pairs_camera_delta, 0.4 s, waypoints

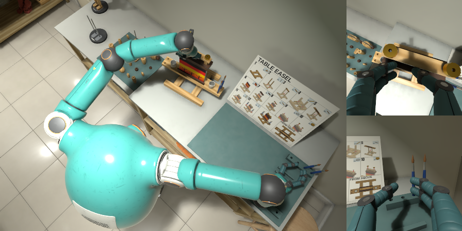R 586 249 972, 83 -54 18, 56 77 -29, 24, tips 0 -21 146, 12 20 147, -12 20 147. L 77 -290 1004, 15 -6 99, 94 31 -13, 30, tips 0 24 145, 12 -23 147, -12 -23 147. Base. Camera 1102, -2 -36 -93

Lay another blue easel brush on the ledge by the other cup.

R: position x=+30 y=+9 z=+0 rotation rx=-1.2 ry=+2.0 rz=+5.0 grip=+1 thumb thumb_x=+0 thumb_y=+0 thumb_z=+0 index index_x=+0 index_y=+0 index_z=+0 middle middle_x=+0 middle_y=+0 middle_z=+0 | L: position x=+0 y=-1 z=+0 rotation rx=+0.1 ry=+0.0 rz=-0.2 grip=+1 thumb thumb_x=+0 thumb_y=+1 thumb_z=+0 index index_x=+0 index_y=+0 index_z=+0 middle middle_x=+0 middle_y=+0 middle_z=+0
